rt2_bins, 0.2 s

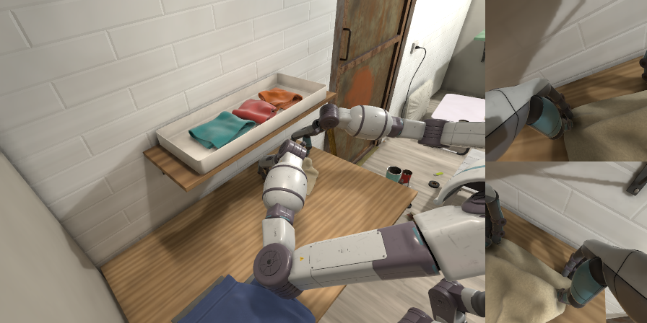R 855 13 25, -7 12 -99, 97 24 -4, 30, tips 22 33 154, 30 82 155, 6 85 154. L 809 226 21, 8 -9 -99, -92 -39 -5, 0, tips 24 -51 152, 34 -69 154, 7 -66 152. Base. Camera 48 755 844, 70 -36 -61, -53 -84 -11

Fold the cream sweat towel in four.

0 127 128 128 126 129 128 205 128 129 128 128 128 128 128 126 128 128 128 128 128 128 128 255 128 128 128 128 128 128 128 128 128 128 128 128
